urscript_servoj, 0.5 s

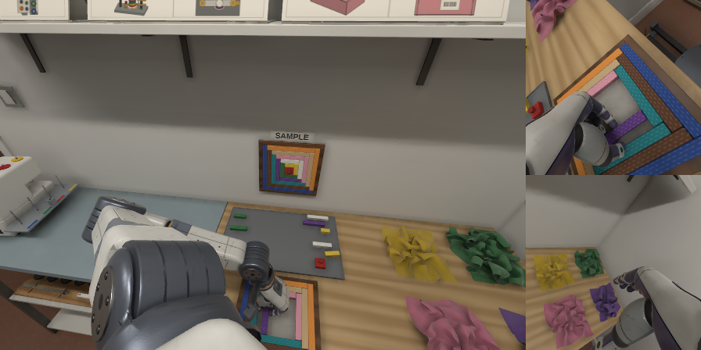R joints 105 10 -74 81 -114 97 -114, 596 34 522, 0 0 -100, 100 0 0, 96, tips 15 -12 123, 21 106 124, 4 106 125, -13 107 122, -28 104 102. L joints -34 64 -8 125 44 -54 -3, 260 332 33, -27 23 -94, -72 59 35, 13, tips 15 -27 124, 15 -67 126, 7 -43 74, -10 -40 66, -21 -39 59. Torso joints 791. Base. Camera 97 75 739, 42 70 -58, 86 -52 0
servoj([1.8313, 0.1737, -1.2953, 1.4135, -1.9810, 1.7008, -1.9820]) # right
rq_move(0) # right
set_thumb([0.015, -0.012, 0.123]) # right
set_index([0.021, 0.106, 0.124]) # right
set_middle([0.004, 0.106, 0.125]) # right
set_ring([-0.013, 0.107, 0.122]) # right
set_little([-0.028, 0.104, 0.102]) # right
servoj([-0.5993, 1.1089, -0.1432, 2.1815, 0.7708, -0.9436, -0.0510]) # left
rq_move(220) # left
set_thumb([0.015, -0.027, 0.124]) # left
set_index([0.015, -0.067, 0.126]) # left
set_middle([0.007, -0.043, 0.074]) # left
set_ring([-0.010, -0.040, 0.066]) # left
set_little([-0.021, -0.039, 0.059]) # left
set_torso([0.791])
set_base([0.000, 0.000, 0.0000])

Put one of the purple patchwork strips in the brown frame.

servoj([1.8316, 0.1738, -1.2948, 1.4152, -1.9808, 1.7015, -1.9807]) # right
servoj([-0.6964, 1.1431, -0.0849, 2.1891, 0.7770, -0.8854, -0.0492]) # left
rq_move(221) # left
set_ring([-0.010, -0.041, 0.065]) # left
set_little([-0.021, -0.040, 0.060]) # left
set_base([0.000, 0.000, -0.0001])
